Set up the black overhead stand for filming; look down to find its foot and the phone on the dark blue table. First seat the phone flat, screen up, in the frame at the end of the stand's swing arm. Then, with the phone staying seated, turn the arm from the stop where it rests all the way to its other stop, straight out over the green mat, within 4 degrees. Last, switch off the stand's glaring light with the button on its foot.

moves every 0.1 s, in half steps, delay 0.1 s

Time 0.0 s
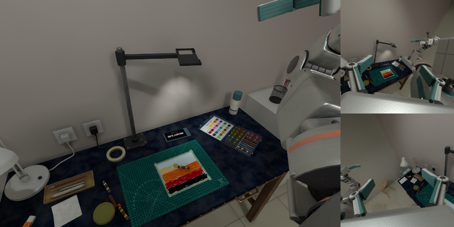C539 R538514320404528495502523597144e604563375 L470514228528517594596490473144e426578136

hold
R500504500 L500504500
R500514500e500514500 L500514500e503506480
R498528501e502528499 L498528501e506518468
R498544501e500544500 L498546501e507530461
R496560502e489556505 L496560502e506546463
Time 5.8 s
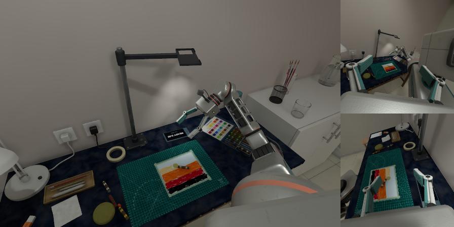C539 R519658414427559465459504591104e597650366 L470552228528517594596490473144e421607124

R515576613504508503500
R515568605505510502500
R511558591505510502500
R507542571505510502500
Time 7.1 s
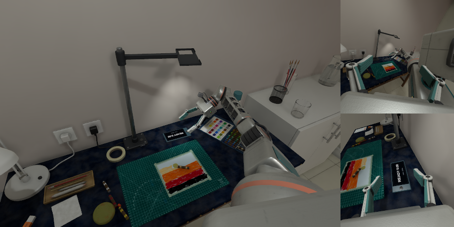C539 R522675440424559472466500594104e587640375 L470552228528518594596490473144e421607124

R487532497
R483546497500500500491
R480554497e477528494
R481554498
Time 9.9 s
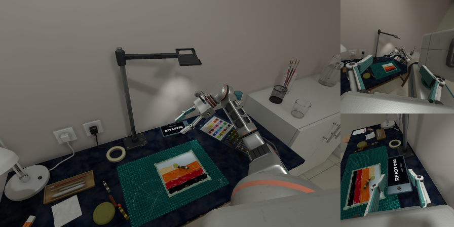C539 R514657419425563482472493596072e596655364 L470552228528518594596490473144e420607125

R473406395503510496500e503518485
R466408394500510496500e493512495
R461410394498512496500e482506505
R456410397497512499500e472500515
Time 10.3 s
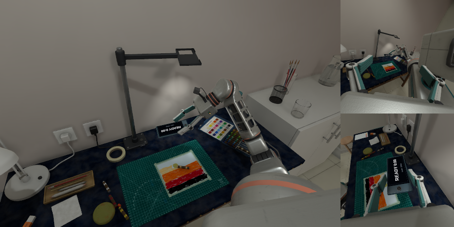C539 R510642402426566489478492597072e596657362 L470551228528518594596490473144e421607125

R452408401496512502500e464494521
R447404406496512505500e456484532
R447400410494514505500e450472539
R449394418492514506500e446458548
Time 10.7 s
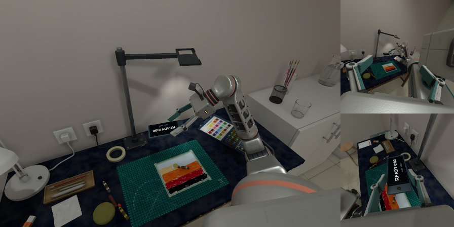C539 R502627387425565493486494599072e590655366 L470552228528518594596490473144e421607124

R451388426493516508500e444444553
R456380437494516510500e448428556
R462372448495520512500e454412555
R471364465495524512500e470398551
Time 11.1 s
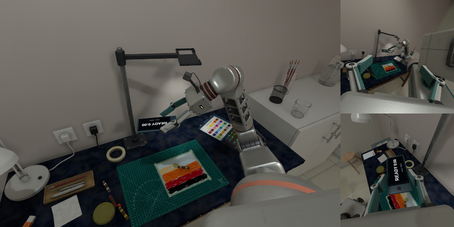C539 R494609375422562499496497600072e582644375 L470552228528518594596490473144e420607125

R484360481494528514500e482386543
R496358502495532516500
R510358520495536516500
R522362538497544515500
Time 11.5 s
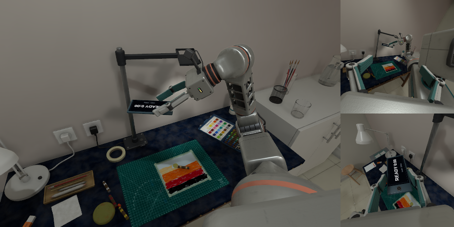C539 R492586374419557511513500599072e581624382 L470552228528518594596490473144e421607124

R534370552497550515500
R544384568496558513500
R550398580496562509500
R549416587496566505500
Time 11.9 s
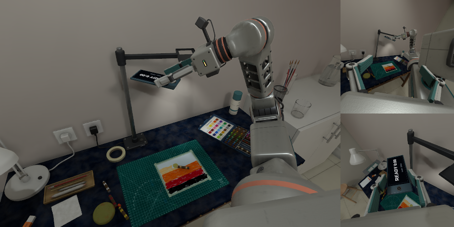C539 R498567384422553534542505591072e591603380 L470552228528517594596490473144e421607125

R549436587496568500500
R544454585496570497500
R540470583497570495500
R538482579496570493500
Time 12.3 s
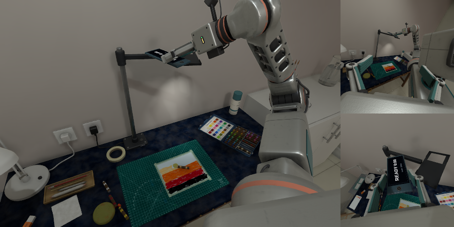C539 R506558398441555559573506568072e600584373 L470552228528517594596490473144e421607125

R538490575498568492500
R539498572498568492500
R540506569500566491500
R540512565501560493500
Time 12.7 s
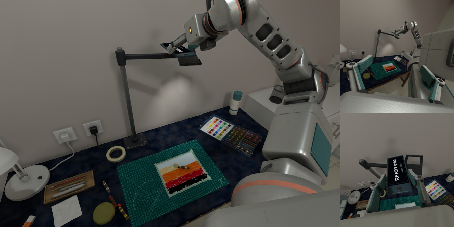C539 R512557411470559575594503535072e600568366 L470552228528518594596490473144e421607125

R539514554502552495500e487434466
R534514541503540496500e493448470
R526510529503528496500e496460475
Re499478485
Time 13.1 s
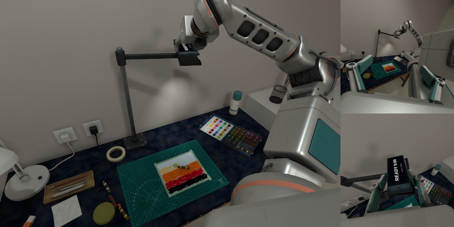C539 R518560418492559581600500510072e599558361 L470551228528518594596490473144e421607124

hold
hold
hold
R502498499
hold
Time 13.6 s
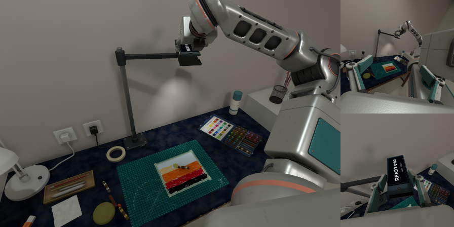C539 R518560419494559581600500507072e599557360 L470552228528518594596490473144e421607124

R500502500
R500508500
R500518500e509502495
R501528502e514508497
R503532501501500502500e515512499
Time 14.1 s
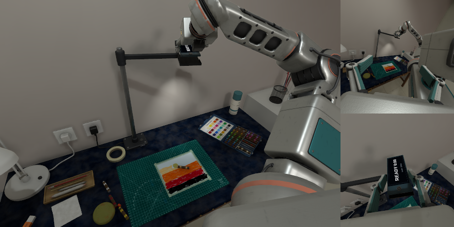C539 R518562420494558581600500507072e600558360 L470552228528518594596490473144e420607125

R502530499
R500524500
R500520500
R500512500
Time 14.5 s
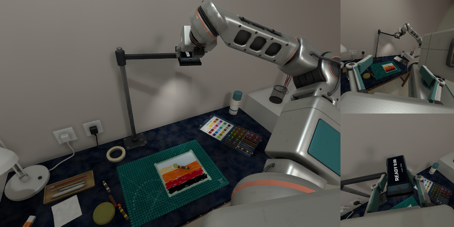C539 R519567420494558581600501507072e601560361 L470551228528518594596490473144e420607125

hold
R500502500500500500519
hold
R500502500
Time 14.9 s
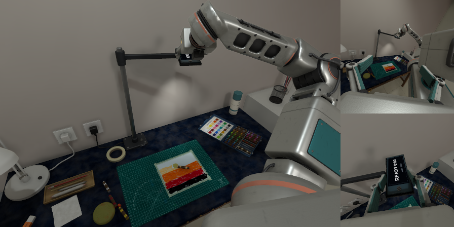C539 R519568420494558581600500507072e601560361 L470551228528518594596490473144e420607125

hold
hold
hold
hold
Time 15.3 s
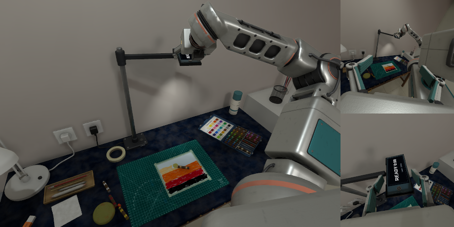C539 R519568420494558581600501507091e601560361 L470552228528518594596490473144e420607125

hold
R499492498500498500500
R497480495499494498500
R490460494497488499500
R478446493495478498497
R455440500489464497500
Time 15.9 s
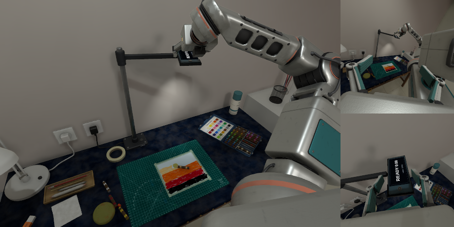C539 R517563419490559580599500513091e601559360 L470552228528517594596490473144e420607125

R436444506487450496489
R421456516485442497500
R416470521486436498491
R418484524487434500500
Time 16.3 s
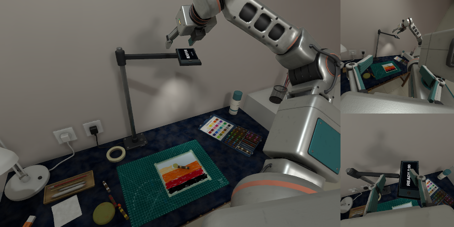C539 R506555420470567568591500541071e595558363 L470552228528517594596490473144e420607125

R424494523487432502492
R430508522490432503500
R438516520491432505493e473544539
R447526518495432507500
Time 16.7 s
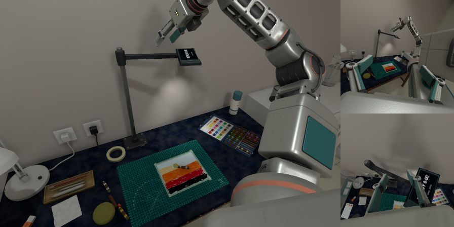C539 R494555424447571547569504572056e590562368 L470552228528517594596490473144e421607124

R455534517496432509495
R463542512498432510500
R470546507501434511500
R474550502505434513500
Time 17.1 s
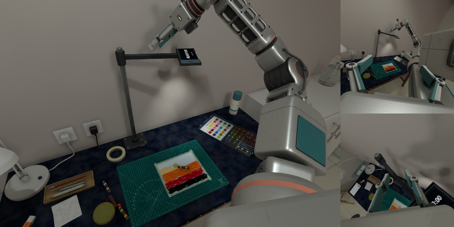C539 R487561426431569522537508592051e586569373 L470552228528518594596490473144e421607124

R479550499506436515500
R483546497507442514500
R484540495507450514497
R486528494506464512500
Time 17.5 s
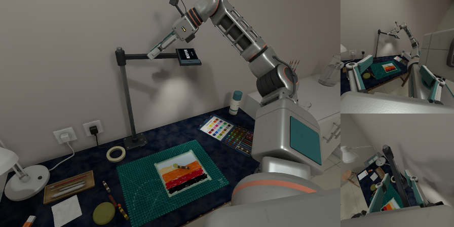C539 R484569426422563499504506600050e584576377 L470552228528518594596490473144e421607124

R487520496505476509460
R492512497503486505460
R495506498501494502465
R497502499
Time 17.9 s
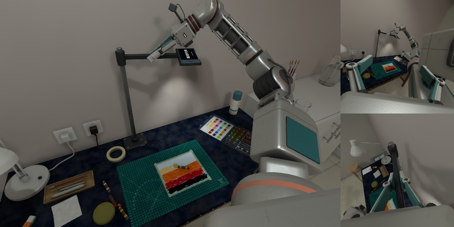C539 R483571425420559492493504600016e583577378 L470551228528518594596490473144e421607124

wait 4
R498502496500502500500
R498502492500506500500
R499502485500512500500
R499502476499520498500
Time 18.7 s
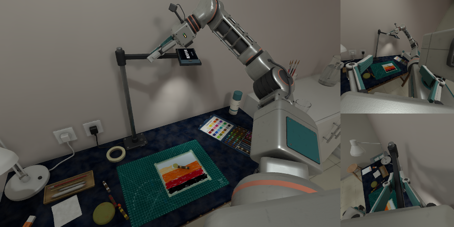C539 R483572425419559494494503600016e585579378 L470552228528518594596490473144e421607124

R497502463498528496500
R495502455496536497500
R491502448496542497500
R488502446496544497500
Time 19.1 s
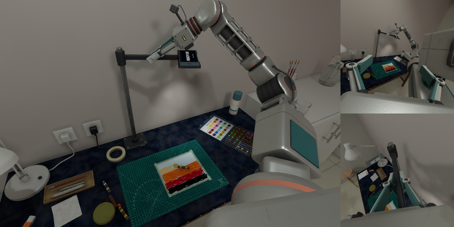C539 R483571421419559507510503599016e590586378 L470551228528518594596490473144e421607124

R484502443497546499500
R480502443497548499500e502500499
R476502445497548499500e498482496
R472502445497548499500e494460492
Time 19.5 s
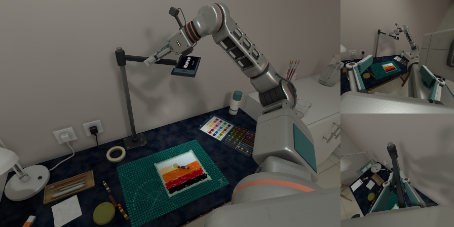C539 R481571413424559528536502593016e591589378 L470551228528518594596490473144e421607125

R469502448496546500500
R467502449496546500500
R462502452496546500500
R461502455496548500500
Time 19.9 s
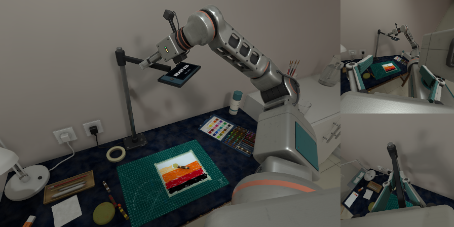C539 R477571406434559547559503581016e590578376 L470551228528518594596490473144e420607125

R458502457497548499500
R455502460497548499500
R455502465497546499500
R455502469498542501500
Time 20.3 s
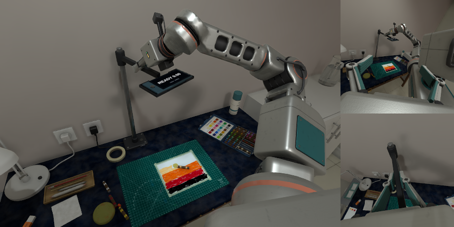C539 R472572400448559562578503562016e582560370 L470551228528518594596490473144e420607125

R459502474498536501500
R462502479498530501500
R467502483496526502500
R470502486496524502500
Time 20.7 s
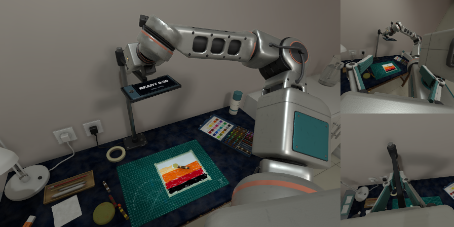C539 R467572396462559571589502545016e571548363 L470551228528518594596490473144e420607125

R474502489498518501500e453474483
R478502491498514501500
hold
hold
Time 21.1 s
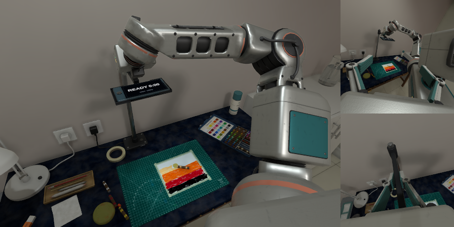C539 R464572395468559574593502537016e566545361 L470551228528518594596490473144e421607124

hold
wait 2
R492502497498502501532
R497502499500500500500
R500502500
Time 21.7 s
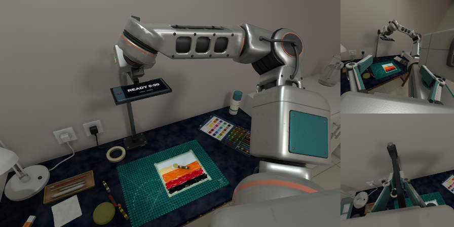C539 R464572395469559574593502537016e567545361 L470551228528518594596490473144e421607124

R500500500
R507490496501500502500
R511482486
R513468469501496502500
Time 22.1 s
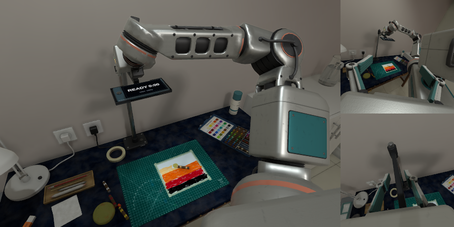C539 R465571395468559574593502538048e567545361 L470551228528518594596490473144e421607125

R519454454500492504500
R530436440501482506500
R540426433500474509500
R542432445500464509500
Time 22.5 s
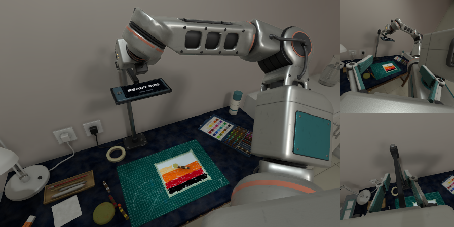C539 R468563387462557573590504543048e574544359 L470551228528517594596490473144e421607125

R542448467500458509491
R537476501496454506500
R533502530495452503471
R527532558496452500500e547634570
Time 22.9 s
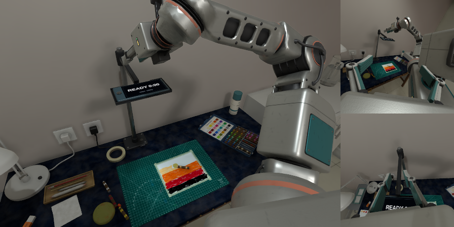C539 R475555382444556561577509563035e586556365 L470551228528517594596490473144e421607124

R522556574495452498474
R514580585496454497500
R509598588496458497500
R502612582498462496500
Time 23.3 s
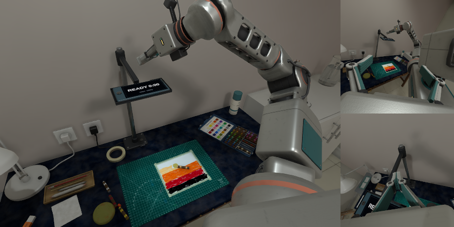C539 R478564394430558543558510581000e591580376 L470551228528518594596490473144e421607124

R495620574498468496500
R492626567498472496500
R490628559501474497500
R489630553502476499500
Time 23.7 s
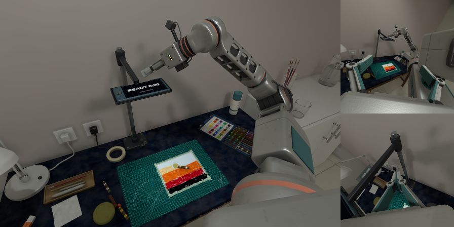C539 R478583406424559528542510590000e591602380 L470551228528518594596490473144e421607124

R486634548504480498500
R486636543504482498500e496606493
R486638539504484498500
R488638533504486500500
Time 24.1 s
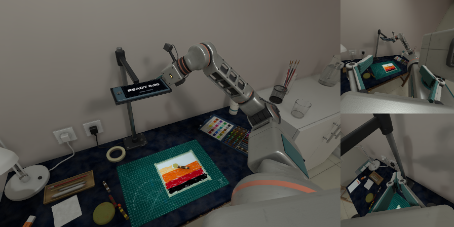C539 R476605414422559520530509595000e590620380 L470551228528518594596490473144e421607124

R489638531504488500500
R489640526506490499500
R487640522506490499500
R487640518507490501500
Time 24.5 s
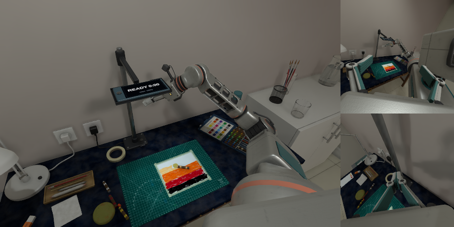C539 R474628419421559516523506597000e590635376 L470552228528518594596490473144e421607124

R488640515505490502500
R486642512505490502500
R482640509504492500500e491570469
R477638507506492499500e484566470
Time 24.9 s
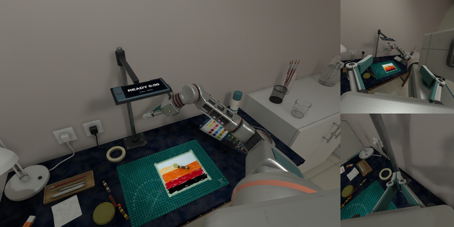C539 R471650422419558513517503598000e589647371 L470551228528518594596490473144e421607124

R474630507504494500500e479562472
R475612504504494500500e477550478
R477592503
R479566502
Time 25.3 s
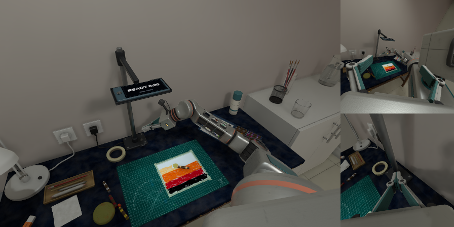C539 R467671423419557511514501599000e586656367 L470552228528518594596490473144e421607124

R483552502
R486540503
R487534502
R492530502
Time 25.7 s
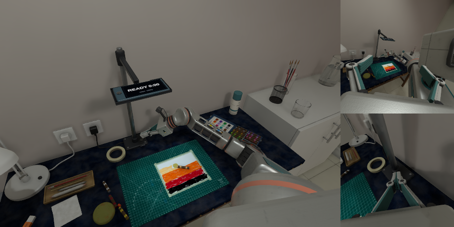C539 R464679423419557511513500599000e583659366 L470552228528518594596490473144e421607124

R496530500
R497526499
R498522501
R500520500
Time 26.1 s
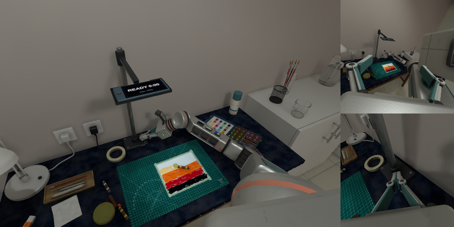C539 R463684423419557511513500599000e582660365 L470552228528518594596490473144e421607124

R500522500
R500522500
R500520500499500498500
hold
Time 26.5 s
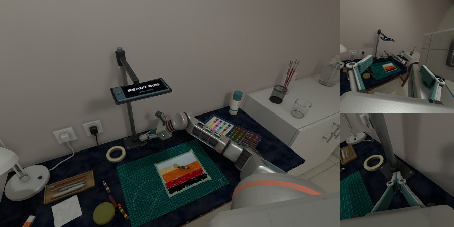C539 R463684423418556511513499599000e582661365 L470552227528517594596490473144e421607124

hold
R502502499499500498500
R506484499499500498510
R523464497499500498503
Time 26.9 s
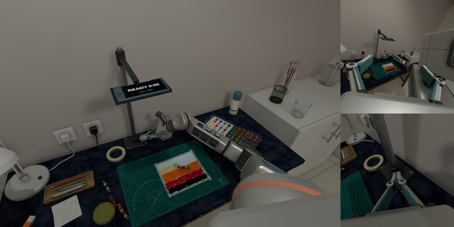C539 R463684423418556511513499599000e583661365 L469552228528518594596490473144e421607124

R545450495498500496540e538478503
R573442489
R596452487499498498540
R603464486500498500540
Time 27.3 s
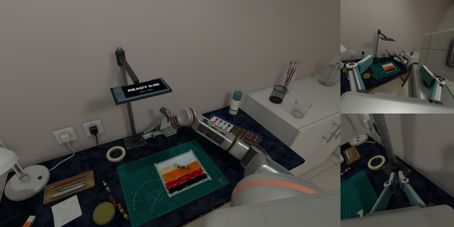C539 R473676422419557511513500599031e591658364 L470551228528517594596490473144e420607125

R595470487500498500540
R571478490500500500540
R548486493499500498540
R527494495499500498540
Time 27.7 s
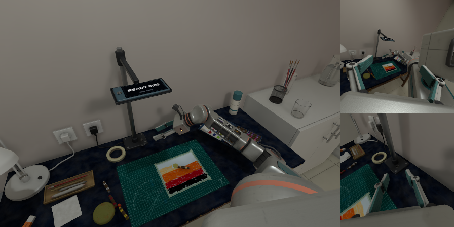C539 R487672420419557511513500599079e601657359 L470551228528517594596490473144e420607125

R513498498500500500521
R504500500500500500500
hold
hold
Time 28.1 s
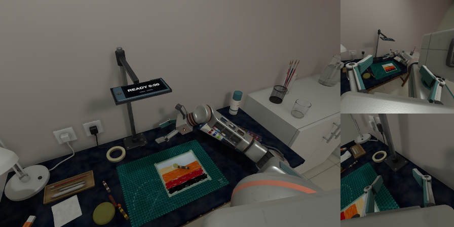C539 R488672420419557511513500599100e602657359 L470551228528518594596490473144e420607125

hold
hold
hold
hold
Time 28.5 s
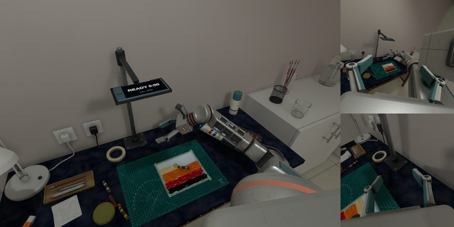C539 R488672420419557511513500599100e602657359 L470551228528518594596490473144e420607125

hold
hold
hold
hold
